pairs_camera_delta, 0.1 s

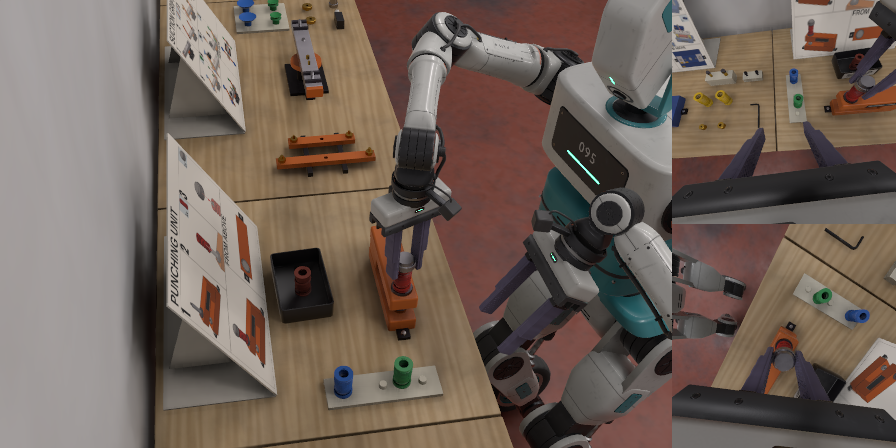R 120 73 1375, -2 73 69, -87 33 -37, 39. L 253 159 1220, -53 68 50, -21 -68 70, 71. Base. Camera 1146, 1 -72 -69

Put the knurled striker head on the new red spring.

R: position x=+0 y=+0 z=+1 rotation rx=+0.0 ry=+1.7 rz=+1.5 grip=-10 | L: position x=+0 y=+0 z=+0 | base forward=+0 left=+0 turn_left=+0.0
